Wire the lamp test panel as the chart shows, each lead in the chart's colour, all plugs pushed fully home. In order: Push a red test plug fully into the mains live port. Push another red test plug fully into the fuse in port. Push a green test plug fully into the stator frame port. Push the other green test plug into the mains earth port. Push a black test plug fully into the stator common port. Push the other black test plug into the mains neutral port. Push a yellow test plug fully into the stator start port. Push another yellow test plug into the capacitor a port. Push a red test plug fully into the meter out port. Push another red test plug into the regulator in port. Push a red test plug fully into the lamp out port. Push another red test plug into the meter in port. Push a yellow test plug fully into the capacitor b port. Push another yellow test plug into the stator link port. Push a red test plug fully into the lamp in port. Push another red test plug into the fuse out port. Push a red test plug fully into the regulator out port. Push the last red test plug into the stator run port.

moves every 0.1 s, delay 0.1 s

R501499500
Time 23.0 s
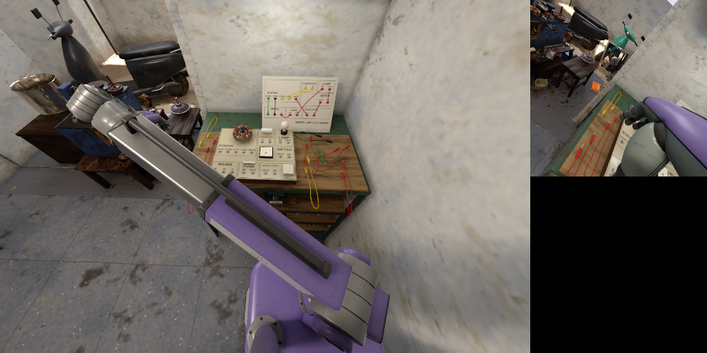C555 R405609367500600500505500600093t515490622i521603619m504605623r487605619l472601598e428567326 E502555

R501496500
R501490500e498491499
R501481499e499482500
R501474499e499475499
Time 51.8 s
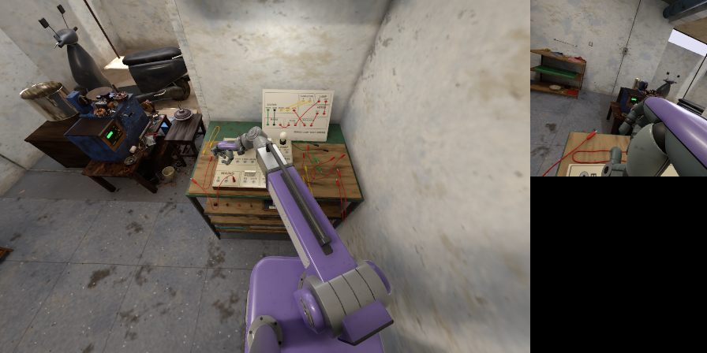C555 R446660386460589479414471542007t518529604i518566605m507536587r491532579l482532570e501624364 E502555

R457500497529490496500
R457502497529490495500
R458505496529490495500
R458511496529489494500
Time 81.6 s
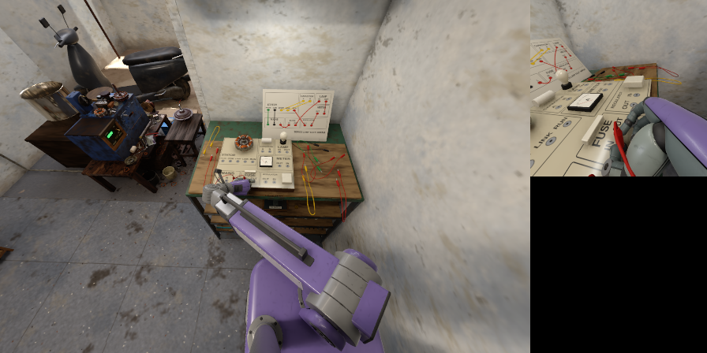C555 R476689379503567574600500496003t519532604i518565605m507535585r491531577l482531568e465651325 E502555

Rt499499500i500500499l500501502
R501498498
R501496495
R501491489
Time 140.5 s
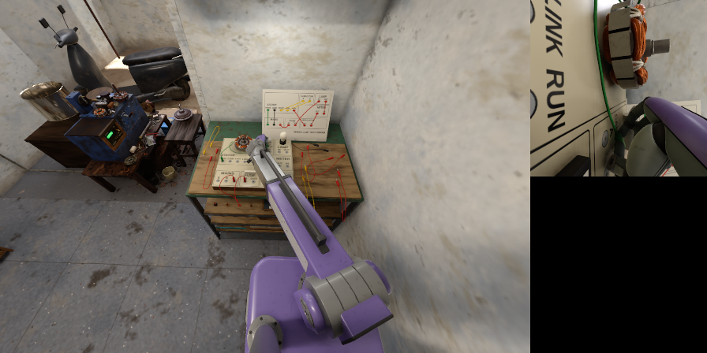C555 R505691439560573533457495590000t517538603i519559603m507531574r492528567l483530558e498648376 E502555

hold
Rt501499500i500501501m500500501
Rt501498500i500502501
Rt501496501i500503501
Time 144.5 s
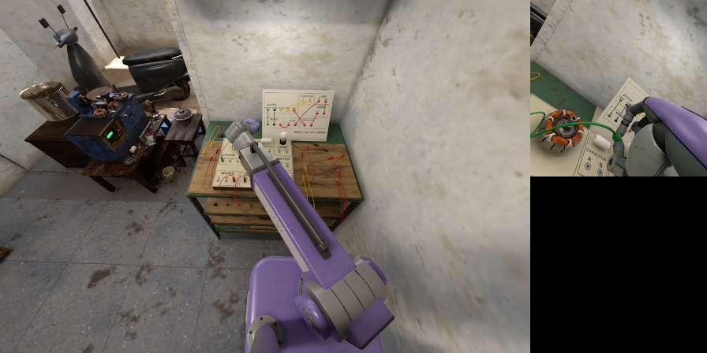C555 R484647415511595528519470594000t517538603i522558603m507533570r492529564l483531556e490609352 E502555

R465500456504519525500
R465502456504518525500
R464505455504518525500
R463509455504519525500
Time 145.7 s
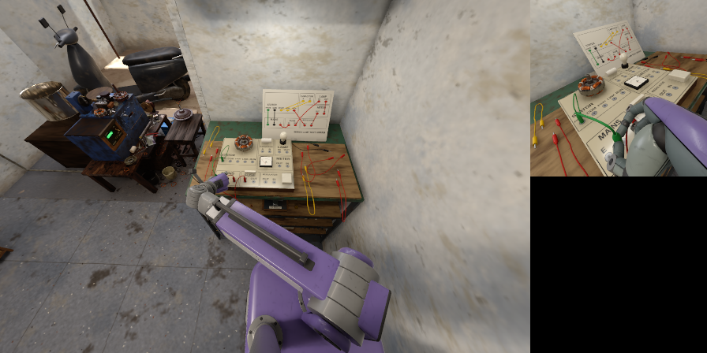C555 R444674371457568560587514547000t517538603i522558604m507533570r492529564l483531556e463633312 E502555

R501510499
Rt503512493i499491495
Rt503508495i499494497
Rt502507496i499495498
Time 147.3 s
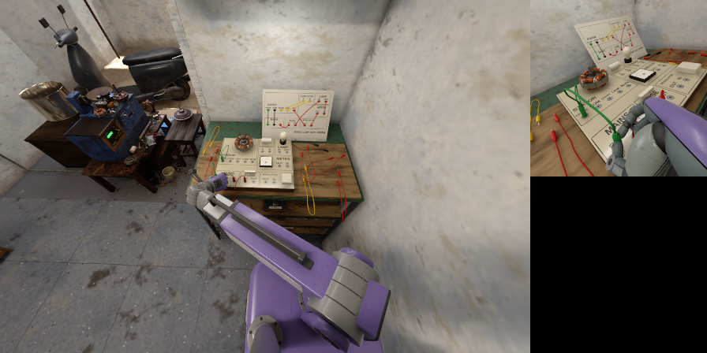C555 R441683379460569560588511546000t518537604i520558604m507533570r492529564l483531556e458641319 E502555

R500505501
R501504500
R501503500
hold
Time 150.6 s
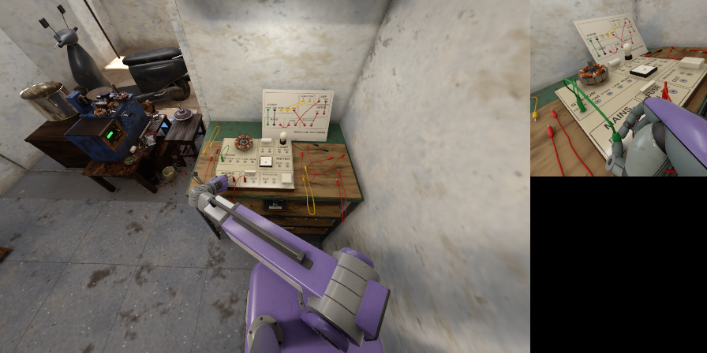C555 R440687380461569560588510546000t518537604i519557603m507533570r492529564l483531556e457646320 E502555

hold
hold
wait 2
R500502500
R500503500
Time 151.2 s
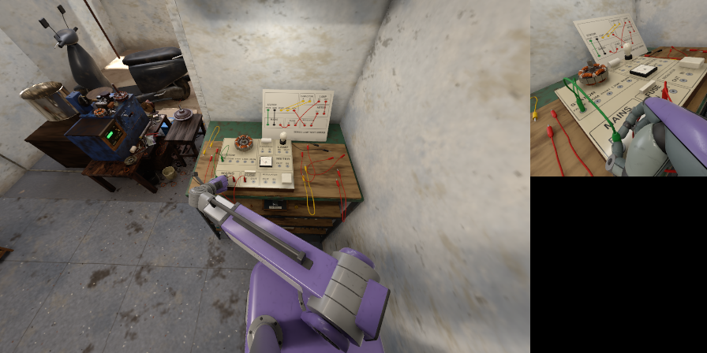C555 R440688380461569560588510546000t518537604i519557603m507533570r492529564l483531556e456646320 E502555

R501503500499500500500
R501504501
R500504501
hold
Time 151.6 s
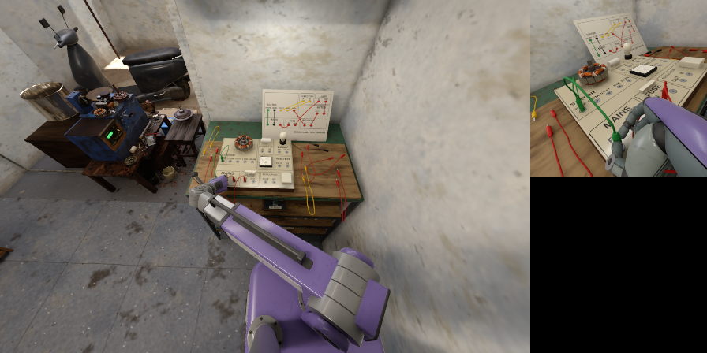C555 R440688380461570560588510546000t518537604i520557603m507533570r492529564l483531556e456647320 E502555

R500504500
hold
hold
hold
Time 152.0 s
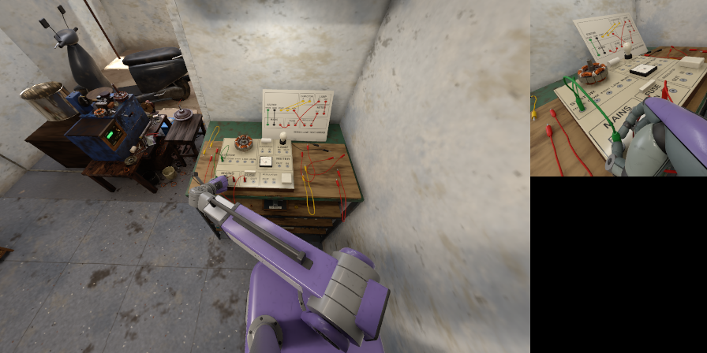C555 R440688380461570560588510546000t519537604i520557602m507533570r492529564l483531556e456647320 E502555

R500502501
R500500501i502487491
Rt501512493i502491495m500500503r500500502l500500502
Rt500502497i500500499m500501511r500499506l500500506
R501500500t499495500i497506502m499503511r500501509l500500510
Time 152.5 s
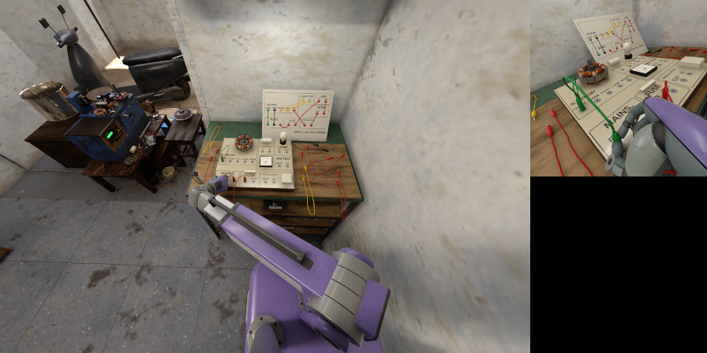C555 R440688380461570560588510546000t518537604i522557603m507533571r492529565l483531556e456646320 E502555

Rt498493501i495507502m499502512l499500509
Rt499493501i497507502m500503508r500501504
Rt500497500i498503501r499501503
Ri499501500m500501502r499501503l500501502
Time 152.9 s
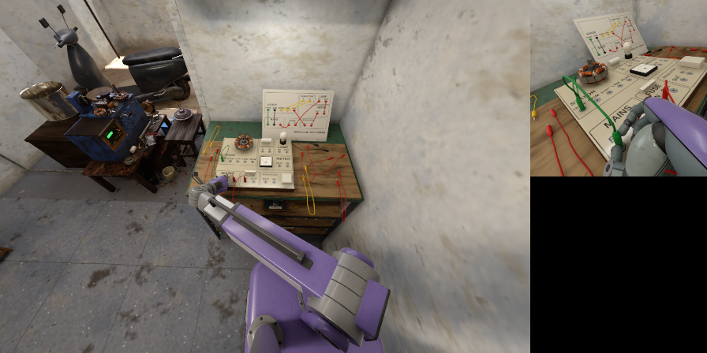C555 R440688380461570560588510546003t517531605i519564605m506535585r492529574l482531566e456647320 E502555

Rt500501500l500501502
Rr500501502l500501502
Ri500499500l500501502
hold
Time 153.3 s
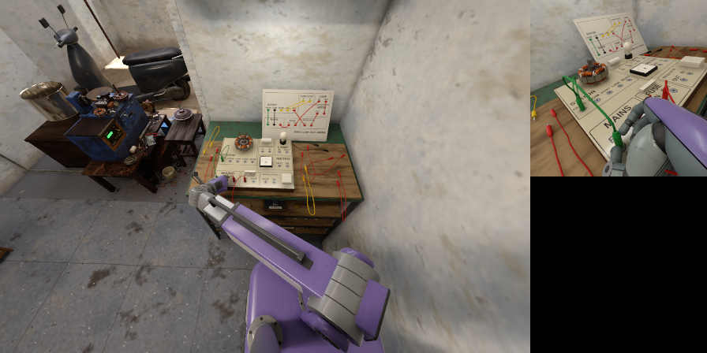C555 R440688380461570560588510546005t517531604i518565605m506536587r491530577l482532568e457647320 E502555

Rl500500502
hold
R501497500501500499500
R501494501504500497500
R501491502506500496500
R501490502506500496500
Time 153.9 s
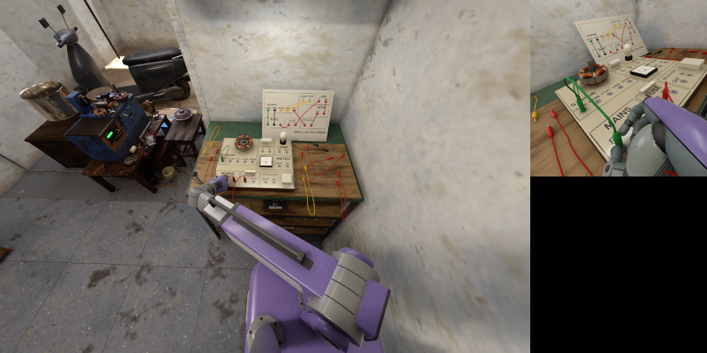C555 R440687380462569561588508547004t517531604i518564605m506536587r491531578l482532570e456647320 E502555

R501492501505501497500
hold
R501499500501500499500
hold
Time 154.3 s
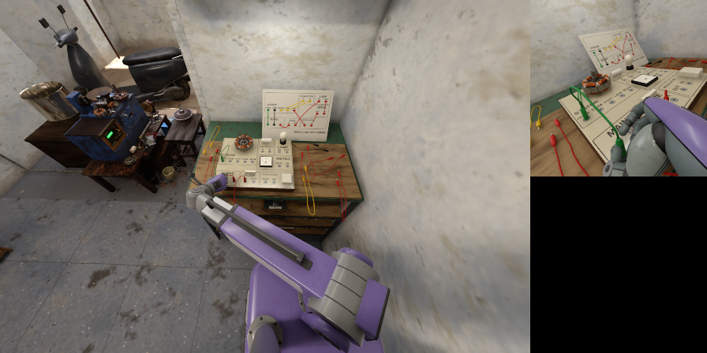C555 R441684381465567566589501546004t517531604i518564605m506536587r491531578l482532570e455647319 E502555

Rt500503500i500496499
Rt500505500i501495499
Ri501495499
Ri501495499
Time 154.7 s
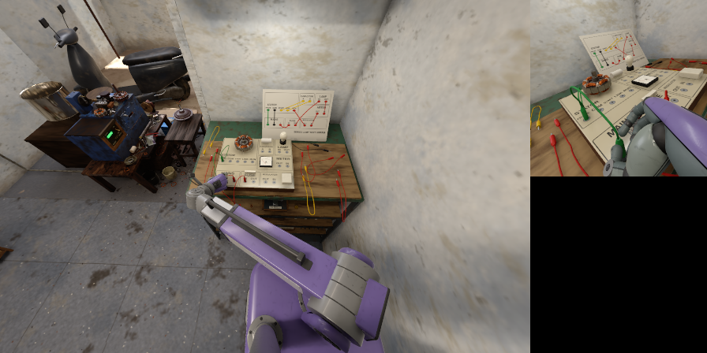C555 R441684381466567566589500546000t517534604i518561605m506536587r491531578l482532570e455647319 E502555

Ri500495499
Rt500500498i500497498
Rt501506496i502493496m500499497r500499497l501500498
Rt502512493i503488492m500498496r500499496l502499496
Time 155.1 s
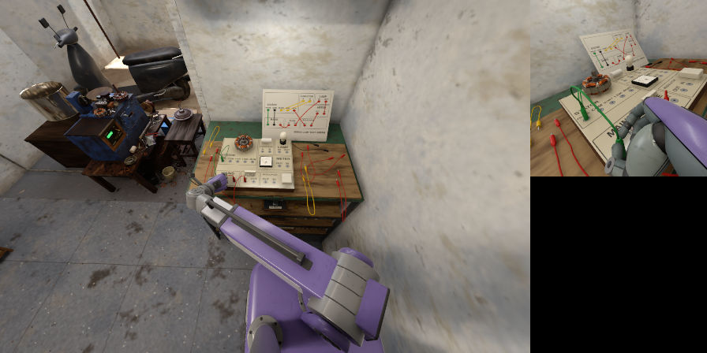C555 R441684381466567566589500546000t517535604i519557604m506536587r491531578l482532570e455647319 E502555

Rt502514492i503487491m500498496r500499496
Rt501515491m500498496r500499496l502499496
Ri503487491m500498496r500499496l501499496
Rt501516490m500499496r500499496l501499496
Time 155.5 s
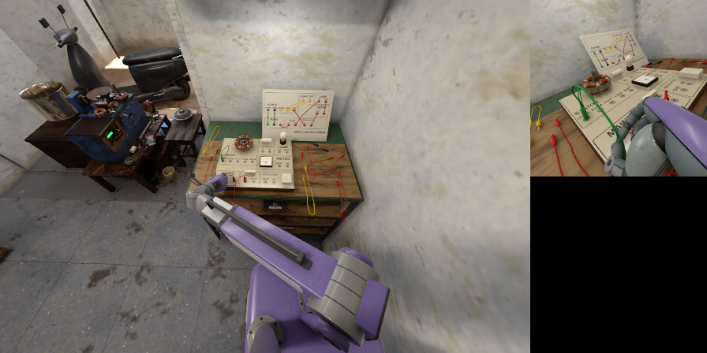C555 R441685381465567566589500546000t518536604i519556603m506534583r491530575l483531566e455647319 E502555

Ri503486490m500499496r500499496l501499496
Rt501517489m500499496r500499496l501500497
R501502500i503485489m500499496r500499496
R501505500t501518488i503485489m500499496r500499496l500501498
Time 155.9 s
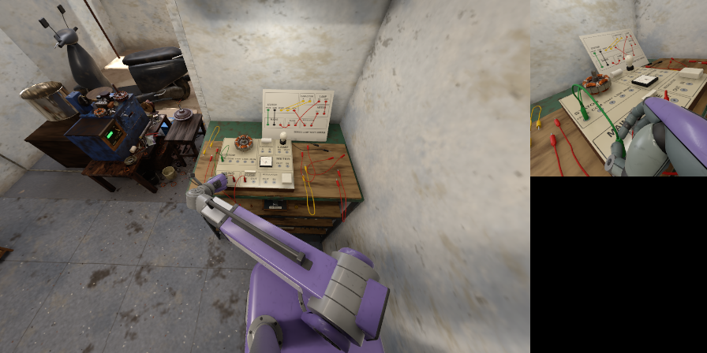C555 R441684381465567566589500546000t519536605i520556603m507532577r492529570l484530560e455647319 E502555

R502507500t501519487i503484488m500500496r500500496
R501508500l500501498
R501509500m500500497r500500497
R500509501m500501497r500500497
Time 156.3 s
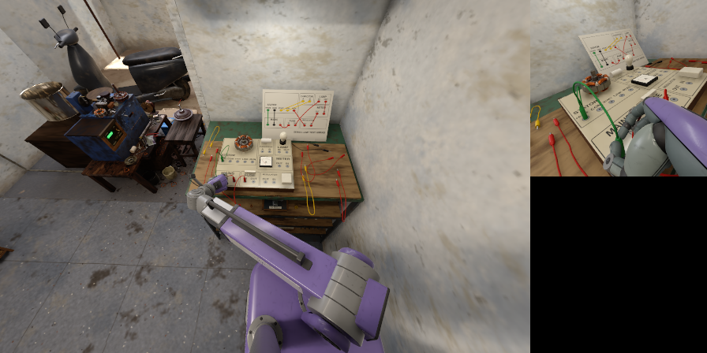C555 R441686381466567566589500546000t521536605i520555602m507532572r492528567l483531558e455648319 E502555

R500506501
hold
hold
R500502500
R500499500
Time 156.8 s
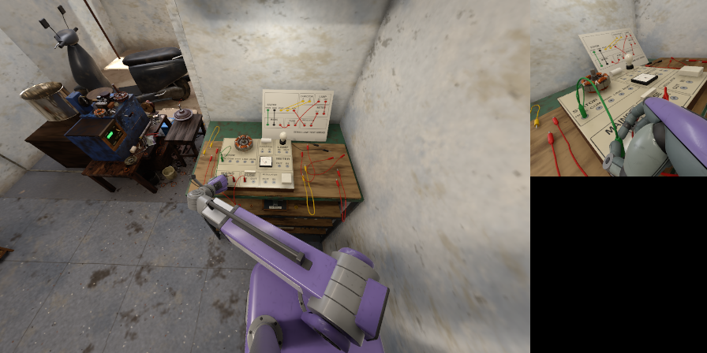C555 R441687381466567566589500547000t521536605i520555602m507533570r492528565l483531556e454649319 E502555

R500497500
R500496501t500519487
Rt499514492i502489493m500500504r500501502l501500503
R501497500t499504497i500500499m500501511r500500503l501499507
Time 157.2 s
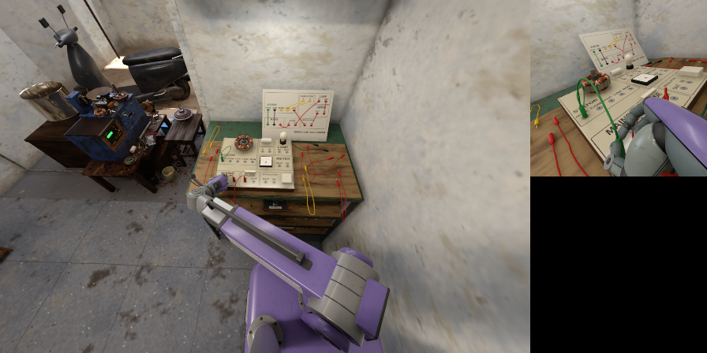C555 R441686381466567566589500546000t520537605i520555603m507533570r492528565l483531556e455648319 E502555

Rt498496500i498508502m500503514r499502508l499501509
Rt498494500i498509502l499502511
Rt498493501i498509502m500502506r500501504l499502508
Rt499497499i499503500m500501503r500501503
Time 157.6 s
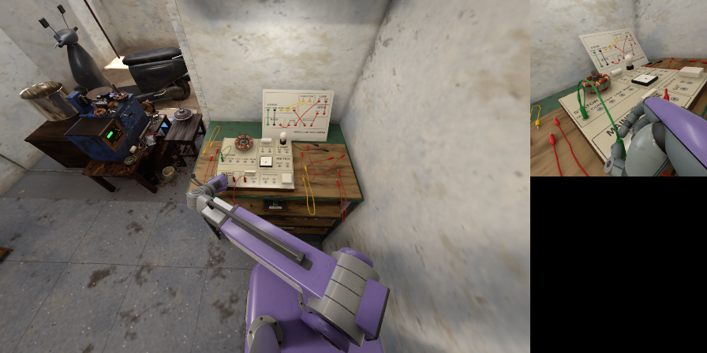C555 R441685381466567566589500546000t518534605i518562605m507535583r491530573l483532565e455648319 E502555

Rt500500499m499501503r500501503l500500504
Rt501499499i500501500l500500502
R502498498i500501500l500500502
R503496495t500499500
R506491490
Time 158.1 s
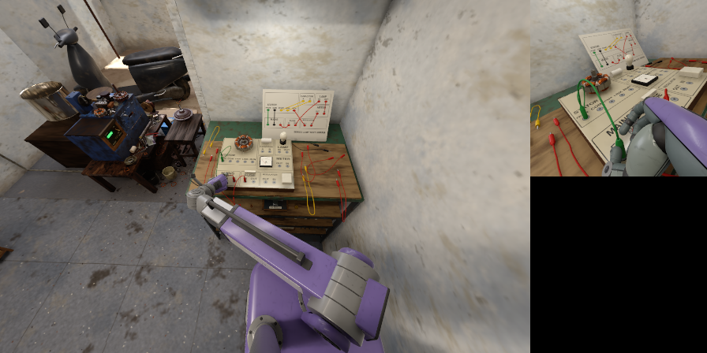C555 R441685380466567566589500546006t518530604i518566605m506536587r491531578l482532570e455648318 E502555

R509487484
R511486476
R511487472
R507491481
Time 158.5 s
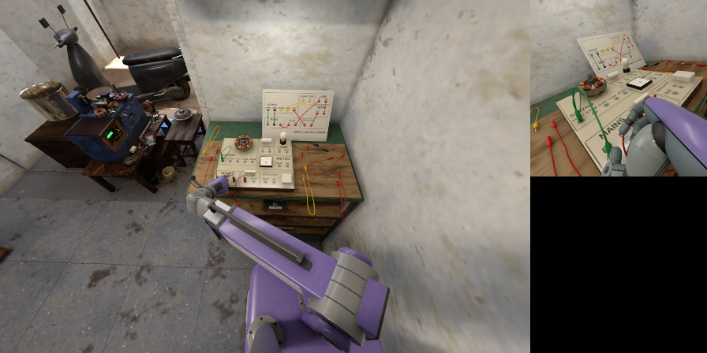C555 R444681374465567566589500547006t518530604i518566605m506536587r491531578l482532571e458644313 E502555

R503496492
hold
hold
hold
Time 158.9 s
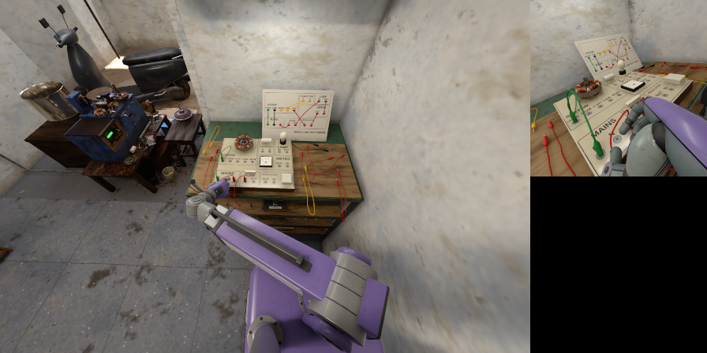C555 R445679369465567566589500546006t518530604i518566605m506536587r491531578l482532571e460642308 E502555

hold
R503489501
R506478502500500499500
R516467507499500496500
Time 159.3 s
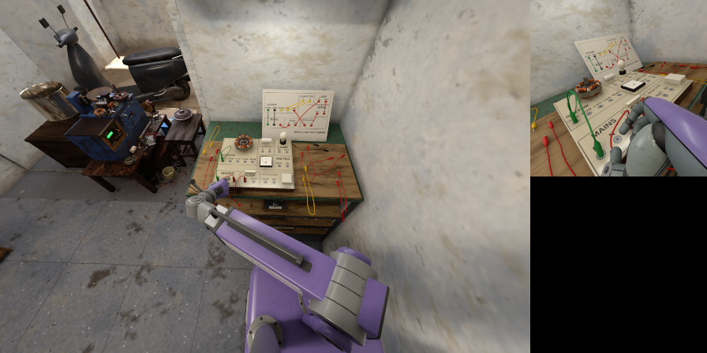C555 R445678369465567566589500546006t518530604i518566605m506536587r491531578l482532571e460641308 E502555

R528463514498499493500
R541468527496498490500
R550476538495498487500
R556485543494498485500
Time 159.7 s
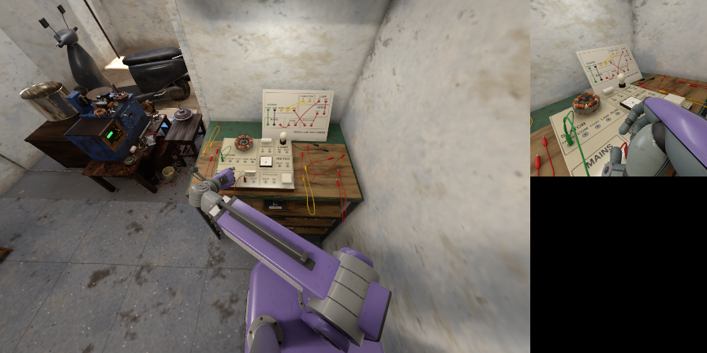C555 R455665375471572563588494548006t518530604i518566605m506536587r491531578l482532571e468630313 E502555

R559490542493498483500
R562494537492498483500
R564495534492498482500
R567497528491498482500
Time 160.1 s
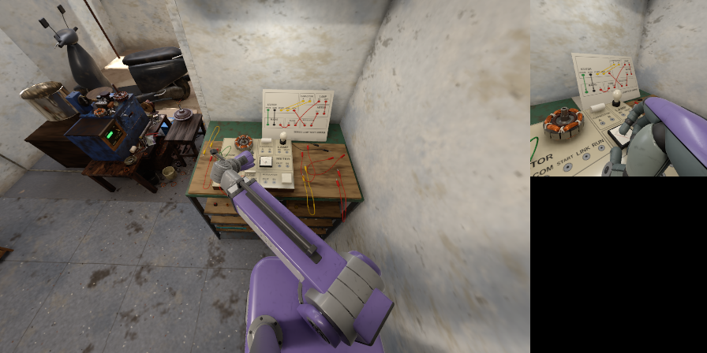C555 R476661389483582555584482552006t518530604i518566605m506536587r491531578l482532571e482625328 E502555

R568498525490498482500
R569498520488498482500
R570498519487498482500
R569499522486497482500
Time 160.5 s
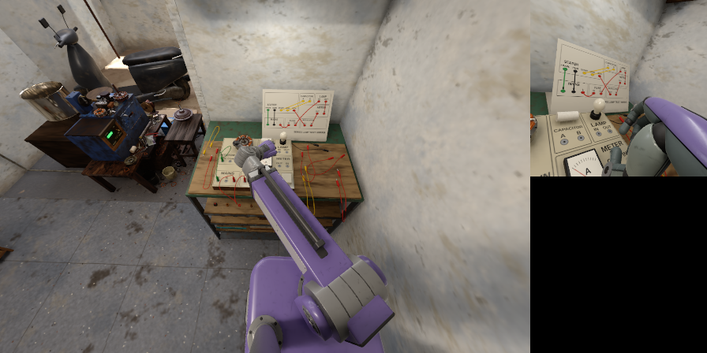C555 R506660401505591540575470559006t518530604i518566605m506536587r491531578l482532571e498623340 E502555

R568500527485497482500
R566500531484497482500
R566501532484497483500
R565503532484497484500
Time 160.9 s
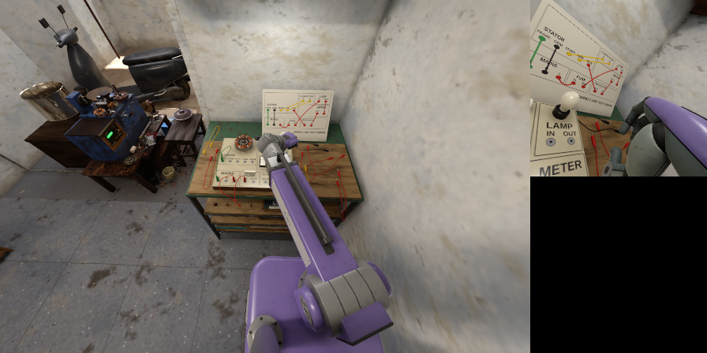C555 R534660411526594521564467569006t518530604i518566605m506536587r491531578l482532571e514621354 E502555

R566504533483497485500
R565506532483497486500
R565508532483497488500
R564513532483497489500
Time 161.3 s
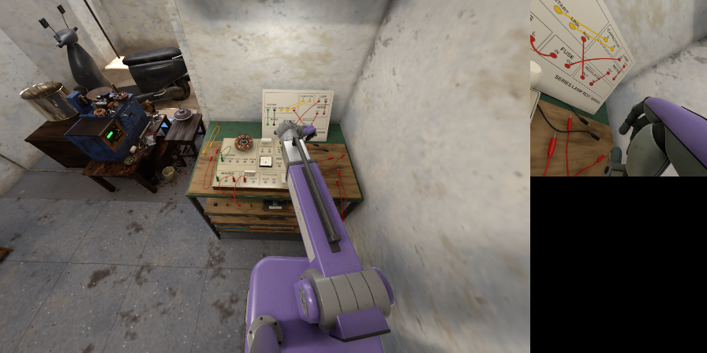C555 R560661423544590501554473579006t518530604i518566605m506536587r491531578l482532571e529622373 E502555

R562518531484497490500
R557530528485497491500
R548541524487498492500
R536550518489498494500
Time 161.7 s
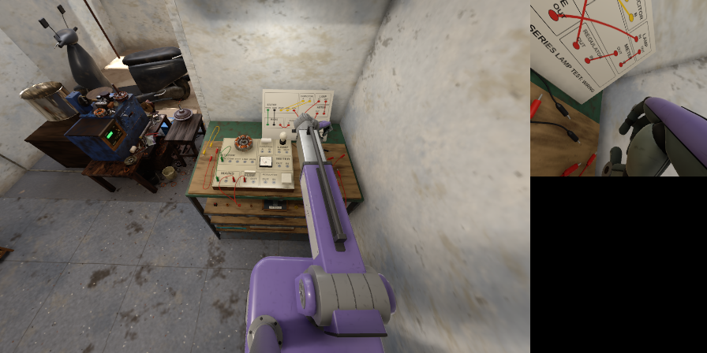C555 R585669434556581483548485586006t518530604i518566605m506536587r491531578l482532571e547628392 E502555

R525550512491498495500
R513542506494498497500
R507531503497499498500
R502516500
